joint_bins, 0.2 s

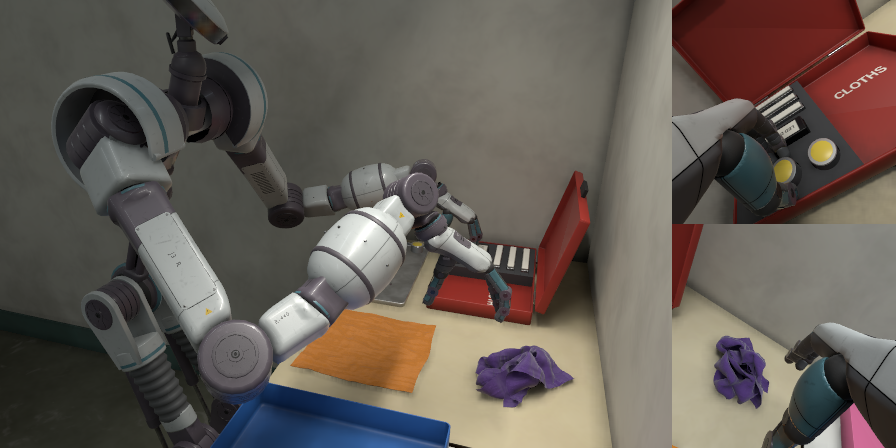R joints 65 25 -51 113 23 -98 55, 694 -17 209, 0 0 -100, 100 0 0, 119, tips 21 -14 152, 30 130 154, 6 130 155. L joints 17 36 22 99 44 -70 -12, 607 597 58, 4 0 -100, -100 -1 -4, 33, tips 21 -32 153, 30 -87 154, 6 -85 154. Torso joints 511. Base. Camera 786 -1063 802, -30 87 -38, 94 33 0

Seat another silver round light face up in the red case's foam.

128 129 128 129 128 128 128 255 128 128 128 128 128 128 128 128 128 128 128 128 129 128 128 129 41 128 128 128 128 128 128 128 128 128 128 128 128 128
